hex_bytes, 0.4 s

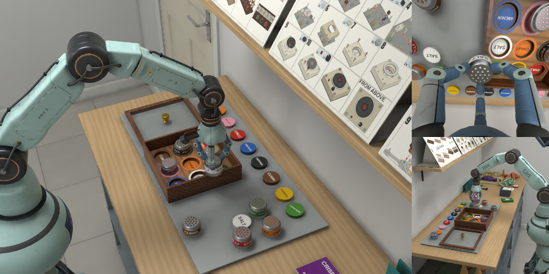R -27 1045 1196, 0 100 0, 6 0 100, 43, tips 0 -30 146, 25 14 146, -26 15 146. Base. Camera 2052, -3 62 78, 100 5 0

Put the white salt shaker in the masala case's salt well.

97594781A7F17FBB57CCC800800800800800800800800800800800800
